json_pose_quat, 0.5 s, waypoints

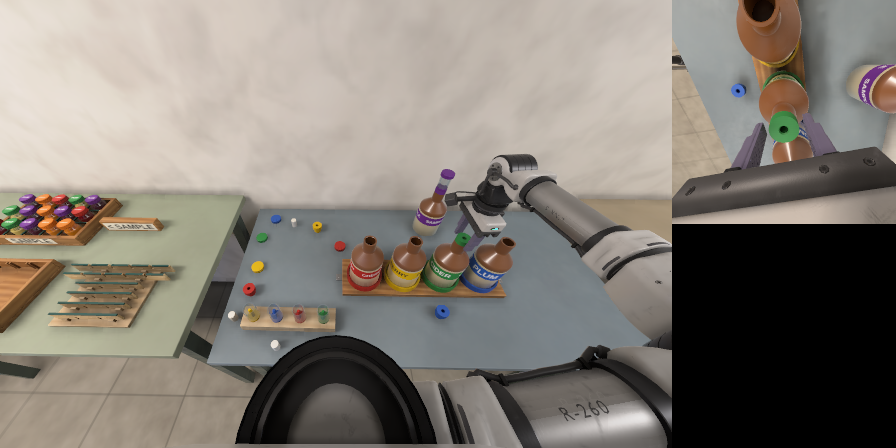R 638 -358 971, 0 0 -100, 100 5 0, 51. Base. Head 0 48. Camera 249 0 1463, 67 0 -74, 0 -100 0
{"arm": {"position": [0.638, -0.358, 0.971], "rotation": [0.000, 0.690, 0.724, 0.002], "gripper": 0.051}, "base": [0.000, 0.000, 0.000], "head": [0.001, 0.837]}

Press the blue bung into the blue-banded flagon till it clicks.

{"arm": {"position": [0.600, -0.343, 1.006]}, "head": [0.000, 0.835]}
